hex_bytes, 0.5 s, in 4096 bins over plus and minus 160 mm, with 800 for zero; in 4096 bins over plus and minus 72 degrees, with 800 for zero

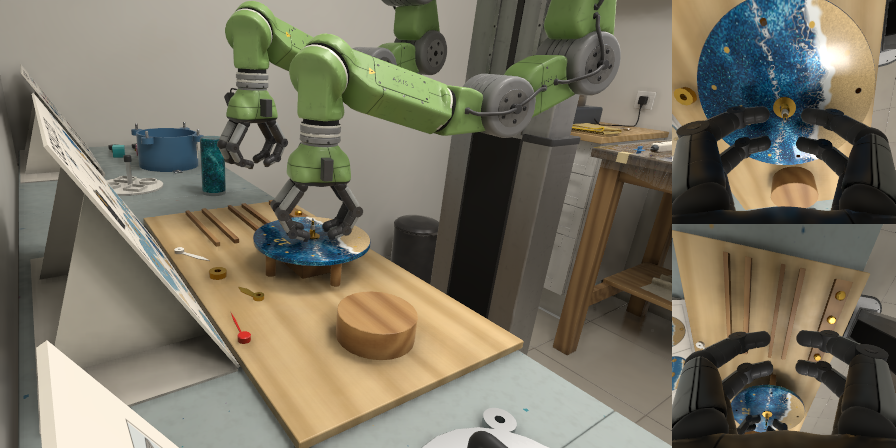R -152 213 882, 1 100 0, 71 0 70, 25, tips 18 -21 131, 18 20 131, -18 20 131, -18 -20 130. L -17 269 665, 0 100 -1, 95 1 31, 31, tips 18 24 131, 18 -22 130, -18 -22 131, -18 22 130. Base. Camera 340, 2 35 94, 100 -6 0

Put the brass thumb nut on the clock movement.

800800800800800800CD28008008008008008008008008008008008008395DC6137FB7FC54DBCB80D7FD7FF8007E38018007D6801800825801800800800
